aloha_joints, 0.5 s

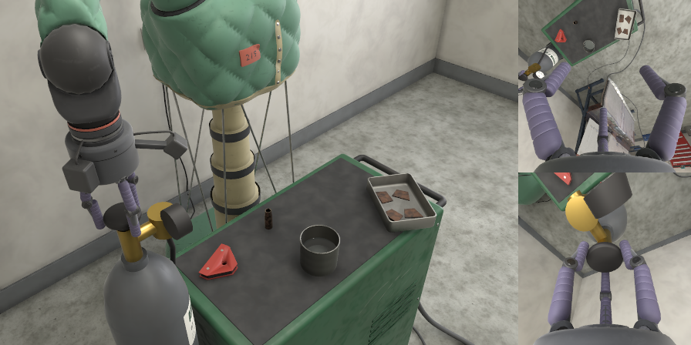R joints 38 35 20 62 -20 53 61, 515 -570 1043, 0 0 -100, 100 3 0, 52. L joints -33 49 -8 67 -17 83 37, 564 -90 1343, 0 0 -100, 0 100 0, 102. Torso joints 403. Camera 1037 -742 1510, -61 50 -61, 66 75 -4
[-0.580, 0.852, -0.132, 1.168, -0.294, 1.455, 0.643, 1.00, 0.657, 0.609, 0.343, 1.079, -0.348, 0.923, 1.070, 0.51, 0.403]

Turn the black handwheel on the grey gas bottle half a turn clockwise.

[-0.580, 0.852, -0.132, 1.168, -0.294, 1.456, 0.643, 1.00, 0.658, 0.588, 0.391, 1.044, -0.345, 0.930, 2.111, 0.37, 0.403]
